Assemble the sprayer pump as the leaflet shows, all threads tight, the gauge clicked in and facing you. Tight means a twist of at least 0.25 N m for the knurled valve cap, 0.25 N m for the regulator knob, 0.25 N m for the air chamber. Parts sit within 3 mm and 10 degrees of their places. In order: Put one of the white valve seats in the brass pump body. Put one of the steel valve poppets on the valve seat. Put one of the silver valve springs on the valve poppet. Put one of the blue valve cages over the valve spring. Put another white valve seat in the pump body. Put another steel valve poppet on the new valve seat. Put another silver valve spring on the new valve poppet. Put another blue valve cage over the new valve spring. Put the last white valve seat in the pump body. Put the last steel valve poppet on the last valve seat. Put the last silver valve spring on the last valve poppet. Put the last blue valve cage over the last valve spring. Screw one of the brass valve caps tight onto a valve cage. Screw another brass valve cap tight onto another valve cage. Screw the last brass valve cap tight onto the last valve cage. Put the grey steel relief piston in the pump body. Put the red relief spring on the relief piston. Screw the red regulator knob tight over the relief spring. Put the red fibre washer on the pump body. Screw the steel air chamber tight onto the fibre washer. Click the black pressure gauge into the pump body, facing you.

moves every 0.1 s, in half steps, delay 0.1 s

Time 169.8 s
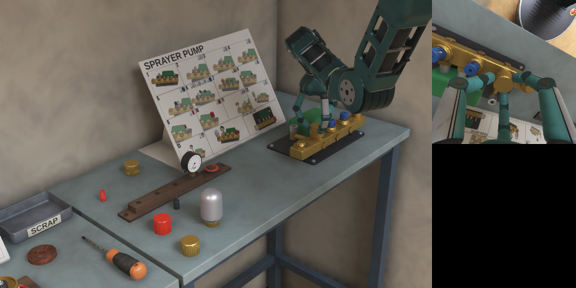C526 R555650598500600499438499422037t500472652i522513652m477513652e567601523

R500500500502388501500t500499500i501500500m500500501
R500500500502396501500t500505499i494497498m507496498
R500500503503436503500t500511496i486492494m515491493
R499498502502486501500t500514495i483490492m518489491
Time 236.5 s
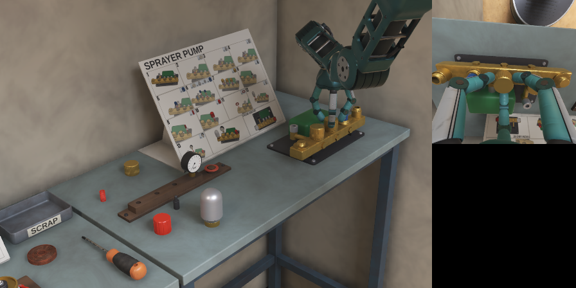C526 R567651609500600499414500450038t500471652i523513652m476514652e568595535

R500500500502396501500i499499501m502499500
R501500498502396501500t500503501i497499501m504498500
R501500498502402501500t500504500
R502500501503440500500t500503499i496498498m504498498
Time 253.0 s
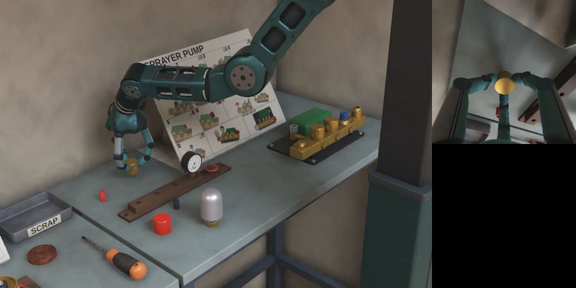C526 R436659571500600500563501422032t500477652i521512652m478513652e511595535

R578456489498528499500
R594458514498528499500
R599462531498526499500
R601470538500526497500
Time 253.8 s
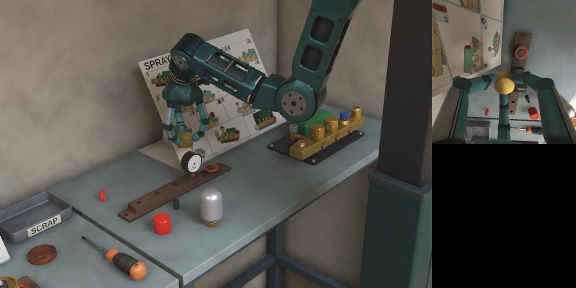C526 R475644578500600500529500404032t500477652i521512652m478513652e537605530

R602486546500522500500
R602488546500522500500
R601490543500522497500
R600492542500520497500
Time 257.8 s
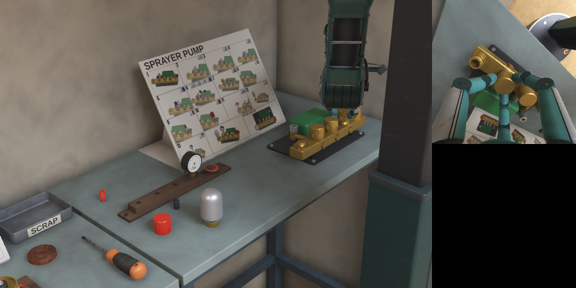C526 R578651621500600500426500433032t500477652i521512652m478512652e556603545

R500506500500608500500
R500506500499608502500t500510496i487492494m512492494
R500506500497608500500t500503499i496497498m504497498
R500506500497592500500t500499500i501500500m499500500
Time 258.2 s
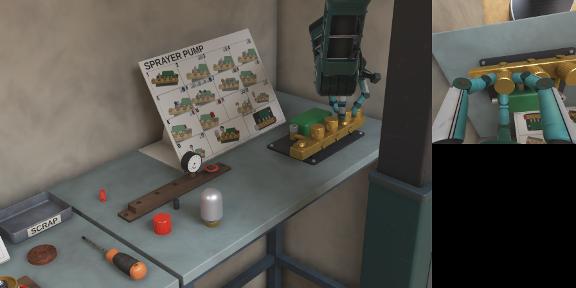C526 R578651620499600501400499507032t500477652i521512652m478513652e556599558

R500502500498518499500t500499500
R498498499498438499500t500498500i501501500m499501500
R497494497498402499500t500498500i501501500m498501500
R497492497500396500500t500498500m498501500
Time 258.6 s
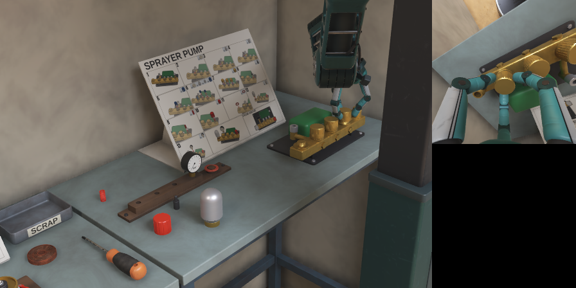C526 R578651621500600500400500502037t500474652i524514652m477513652e555600554

R498494499500394500500
R501498498500394500500i499499501m501499501
R500500500502394501500i497498501m503498501
R502502501502402501500
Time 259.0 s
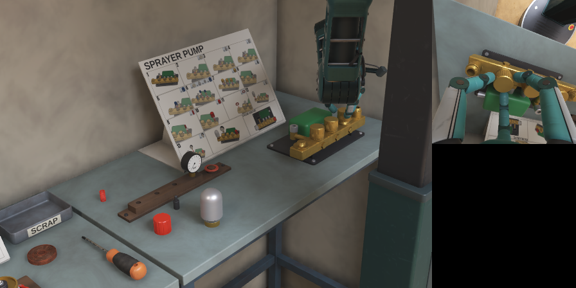C526 R578650620500600499429499430039t500472652i524514652m476514652e556604543

R503500500503440500500t500502500i498499499m502499499
R501498498501486498500t500508498i491495496m508496496
R498500499500542500500t500513495i485491492m514492492
R500502500499584502500m514492493
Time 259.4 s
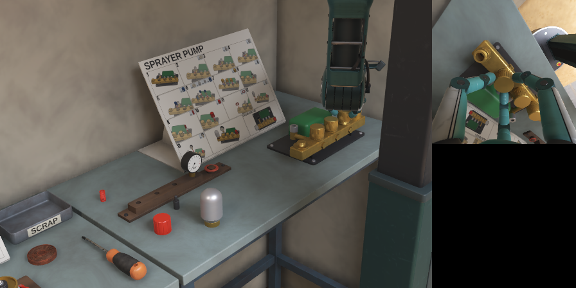C526 R578650620500600500453500412034t500474652i521512652m478513652e557604542

R500500500500602500500t500512495i486492493m514492493
R500500500500606500500t500512495i485491493m515491493
R500500500500606500500
R500500500498608499500t500509497i488493495m512493495
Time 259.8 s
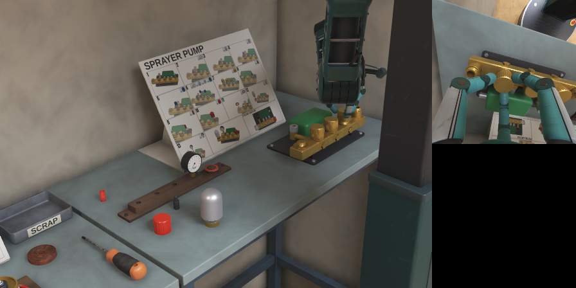C526 R578650620499600500405500468032t500475651i521512651m479512651e556601551

R500500500498606499500t500503499i496498499m504498499
R500498500500592500500t500499500i501500500m499500500
R500500500499518502500t500499500i501501500
R500500500499438502500t500498500i502501500m499501500
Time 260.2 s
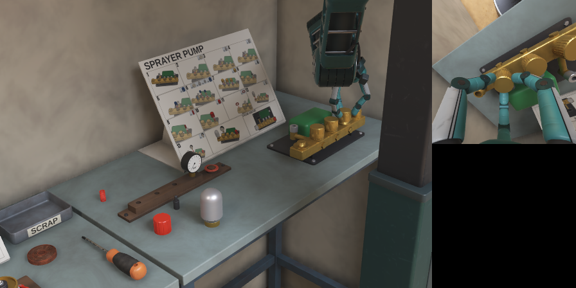C526 R578650621500600501406500535035t500474652i522513652m478513652e556597560

R500500497500400500500
R500498497501392498500
R500498500500392500500
R502500501500394500500t500502501i499499501m501499501
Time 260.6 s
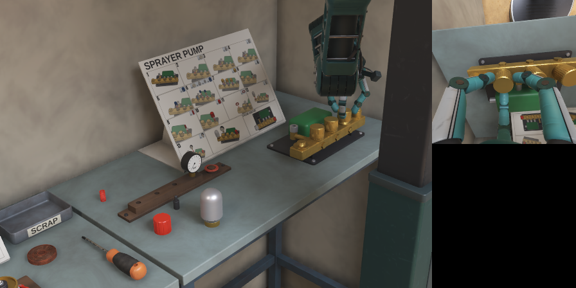C526 R578650620500600499407500463038t500472652i523513652m477514652e556602548

R502502501502394501500t500501500i498499500m502499500
R500500500504402501500t500507498i491495497m509495497
R500498500504440501500t500512495i484491493m516491493
R500498500503486500500t500514494i483490491m517490491
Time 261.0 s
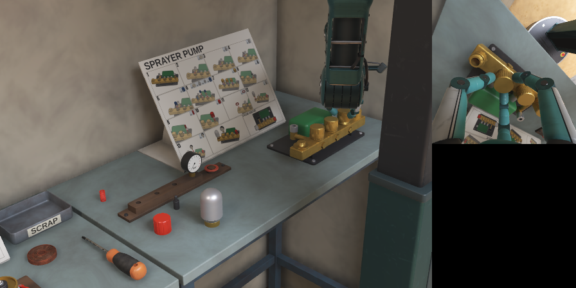C526 R578650620500600500455500411034t500474652i521512652m478513652e557604541

R500498500500540500500t500513495m516491492
R500498500499584502500
R499498502500604500500i485491493
R500498500501606498500
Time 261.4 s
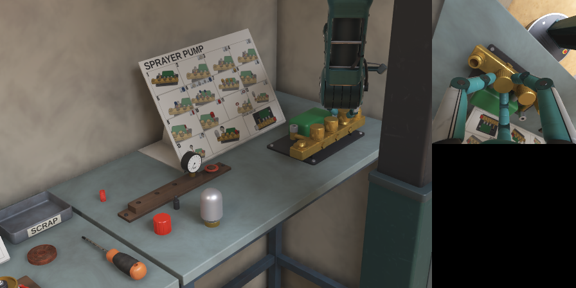C526 R578650620499600499425499434032t500474652i520512651m479512652e556603545

R500498500500606500500
R502498501498606499500
R502498501498606499500
R500498500500600500500
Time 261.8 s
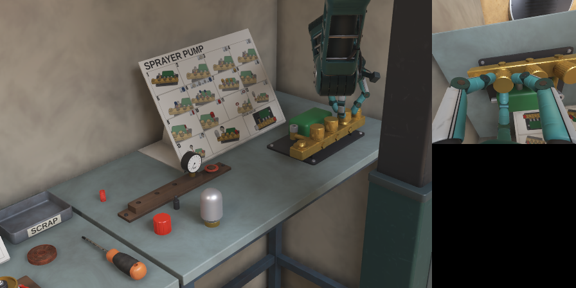C526 R578650620500600500400500508032t500474652i520512652m479512652e556599558

R503498500500562500500
hold
hold
R501498498499500502500
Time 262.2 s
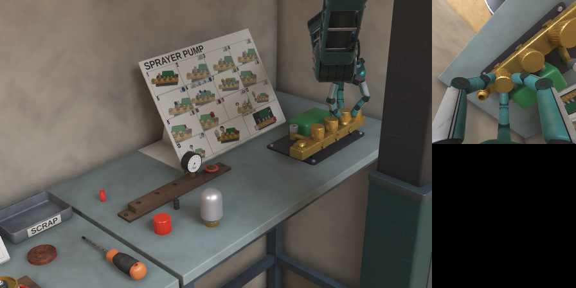C526 R578650620500600500410500544032t500474652i521512652m479512652e556596562

hold
hold
Rt500510496i488493494m512493494
R501498498500492500500t500503499i496497499m504497499
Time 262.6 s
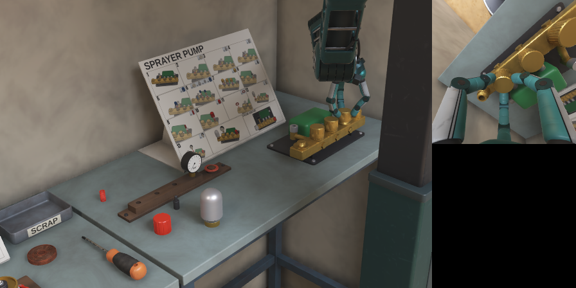C526 R578650620500600500410500544032t500474652i521512652m479512652e556596563

R501498498502454501500t500499500i501500500m499500500
R501498498502414501500t500499500
R501500498500396500500t500498500i501501500m498501500
R498500499501394498500t500498500
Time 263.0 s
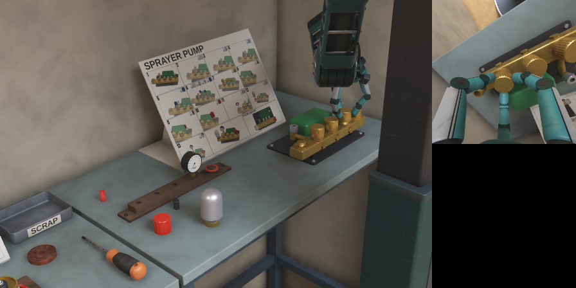C526 R578650620499600499400499503036t500473652i522513652m477513652e556600554

R498500499503392500500
R500502500502392501500t500502500i498499500m502499500
R500502500502394501500t500504500m503498500
R500500500503402500500
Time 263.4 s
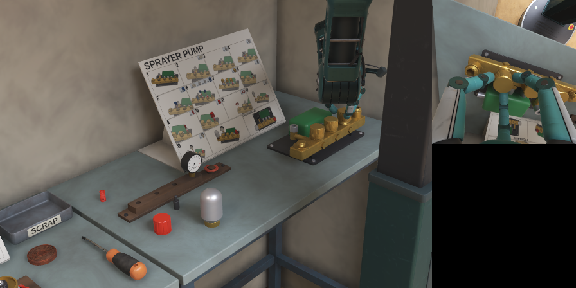C526 R578650620500600499429499430037t500472652i522513653m477513652e556604543

R502498501503440500500t500501500i497498499m502499499
R502500501502486501500t500506497i489494495m509495496
R500500500500540500500t500511495i483490491m515491492
R498500499500584500500t500508496i487493494m512493494
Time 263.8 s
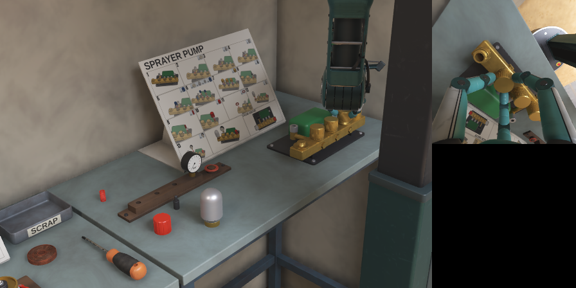C526 R578650620500600500453500412034t500474652i521512652m478513652e557604542

R500500500500604500500t500508497i487493494m513493494
R500498500500608500500t500510497i486492494m514492494
R500498500498606499500t500511496i484491493m516491493
R500498500498606499500t500509496i487493494m513493494
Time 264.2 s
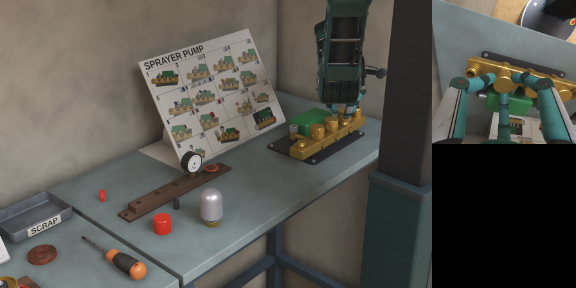C526 R578650620499600500405500468032t500475652i520512652m479512652e555601551

R500500500500606500500t500503499i496498498m504497498
R500498500500592500500t500499500i501500500m499500500
R500498500498518499500t500498500i501501500m499501500
R500500500498436499500t500498500i501501500m499501500
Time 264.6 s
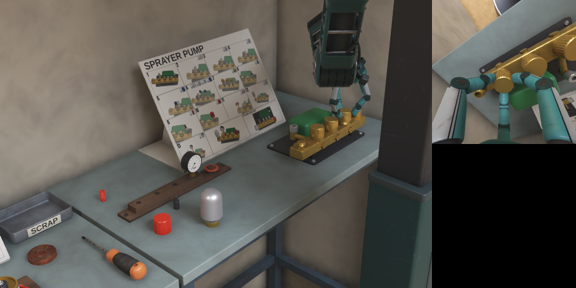C526 R578650620500600501406500535035t500473652i522513652m477513652e556597560

R500500500500400500500
R500498497500394500500
R501498498500392500500
R500500500502394501500t500501501i498499500m502499500
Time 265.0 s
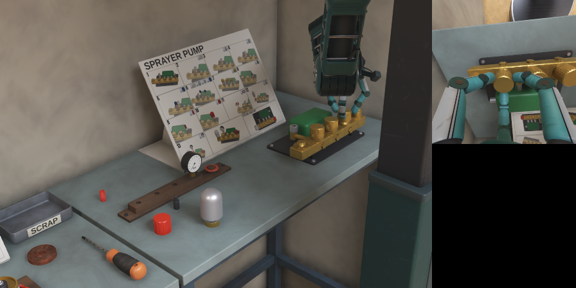C526 R578650620500600499407500464038t500472652i523513652m477514652e556602548

R500502500502394501500i498499499
R500500500502402501500t500506498i491495497m509495497
R502498501503440500500t500512495i485491493m515492493
R502500501503486500500t500513494i483490491m516491492
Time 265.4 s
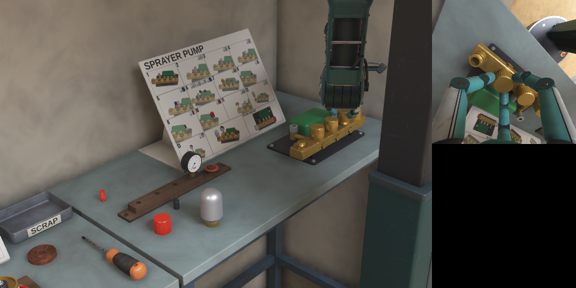C526 R578650620500600499455499411034t500473652i521512652m479512652e557604541

R502500501500540500500t500509496i486492493m512493494
R500498500500584500500t500510496i485491493m514492494
R500498500500604500500t500509496i487492494m512493494
R502498501498606499500t500511496i485491493m514492493
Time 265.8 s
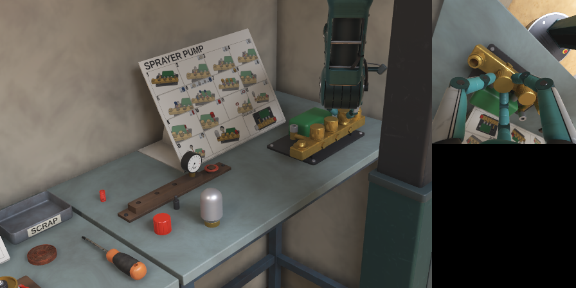C526 R578651620499600500425500434032t500474651i521512651m480512651e556603545

R502498501498606499500
R500498500498606499500t500508497i488493495m511494495
R501498498500606500500t500503499i496498498m504498498
R501498498500592500500t500499500i501500500m499500500
